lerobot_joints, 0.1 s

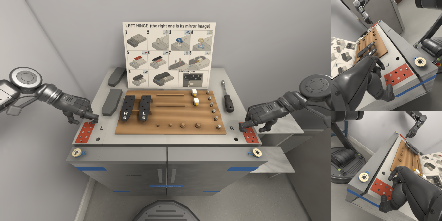R joints 72 74 -68 99 119 -78 -71, 404 -329 19, -4 1 -100, -1 100 1, 32, tips 16 14 108, 16 78 108, 6 44 64, -10 42 57, -22 41 51. L joints 72 68 -66 91 118 -81 -71, 438 318 21, -5 -3 -100, 1 100 -3, 31, tips 16 -15 108, 16 -78 108, 6 -44 65, -10 -42 57, -22 -41 51. Torso joints 222. Base. Head 0 43. Camera 129 0 465, 65 0 -76, 0 -100 0
{"right_j1.pos": 71.5, "right_j2.pos": 74.5, "right_j3.pos": -67.7, "right_j4.pos": 98.5, "right_j5.pos": 119.4, "right_j6.pos": -77.9, "right_j7.pos": -71.1, "right_grip.pos": 33, "right_thumb_x.pos": 15.8, "right_thumb_y.pos": 13.9, "right_thumb_z.pos": 108.2, "right_index_x.pos": 16.3, "right_index_y.pos": 77.7, "right_index_z.pos": 107.8, "right_middle_x.pos": 6.3, "right_middle_y.pos": 44.2, "right_middle_z.pos": 63.6, "right_ring_x.pos": -9.7, "right_ring_y.pos": 41.6, "right_ring_z.pos": 56.9, "right_little_x.pos": -22.1, "right_little_y.pos": 41.4, "right_little_z.pos": 51.0, "left_j1.pos": 72.2, "left_j2.pos": 67.6, "left_j3.pos": -65.9, "left_j4.pos": 90.9, "left_j5.pos": 118.3, "left_j6.pos": -80.8, "left_j7.pos": -70.6, "left_grip.pos": 33, "left_thumb_x.pos": 16.0, "left_thumb_y.pos": -14.7, "left_thumb_z.pos": 108.2, "left_index_x.pos": 15.8, "left_index_y.pos": -78.2, "left_index_z.pos": 107.8, "left_middle_x.pos": 6.5, "left_middle_y.pos": -44.1, "left_middle_z.pos": 64.5, "left_ring_x.pos": -10.0, "left_ring_y.pos": -42.1, "left_ring_z.pos": 56.8, "left_little_x.pos": -22.2, "left_little_y.pos": -41.4, "left_little_z.pos": 51.4, "t1.pos": 221.7, "forward.pos": 0.0, "left.pos": 0.0, "turn_left.pos": 0.0, "pan.pos": 0.1, "tilt.pos": 43.1}

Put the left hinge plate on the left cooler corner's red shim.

{"right_j1.pos": 72.8, "right_j2.pos": 74.6, "right_j3.pos": -67.6, "right_j4.pos": 98.6, "right_j5.pos": 119.9, "right_j6.pos": -79.1, "right_j7.pos": -70.3, "right_grip.pos": 32, "right_thumb_x.pos": 15.8, "right_thumb_y.pos": 15.0, "right_thumb_z.pos": 107.6, "right_index_x.pos": 16.3, "right_index_y.pos": 77.8, "right_index_z.pos": 107.8, "right_middle_x.pos": 6.3, "right_middle_y.pos": 43.8, "right_middle_z.pos": 69.7, "right_ring_x.pos": -9.7, "right_ring_y.pos": 40.6, "right_ring_z.pos": 61.8, "right_little_x.pos": -21.6, "right_little_y.pos": 39.9, "right_little_z.pos": 56.1, "left_j1.pos": 74.8, "left_j2.pos": 64.4, "left_j3.pos": -64.9, "left_j4.pos": 92.7, "left_j5.pos": 116.8, "left_j6.pos": -81.1, "left_j7.pos": -64.7, "left_grip.pos": 33, "left_thumb_x.pos": 16.1, "left_thumb_y.pos": -15.4, "left_thumb_z.pos": 107.6, "left_index_x.pos": 15.5, "left_index_y.pos": -77.9, "left_index_z.pos": 107.8, "left_middle_x.pos": 6.5, "left_middle_y.pos": -44.3, "left_middle_z.pos": 70.6, "left_ring_x.pos": -10.0, "left_ring_y.pos": -40.5, "left_ring_z.pos": 61.8, "left_little_x.pos": -21.6, "left_little_y.pos": -40.0, "left_little_z.pos": 56.5, "t1.pos": 221.6, "forward.pos": 0.0, "left.pos": 0.0, "turn_left.pos": 0.0, "pan.pos": 0.0, "tilt.pos": 43.0}
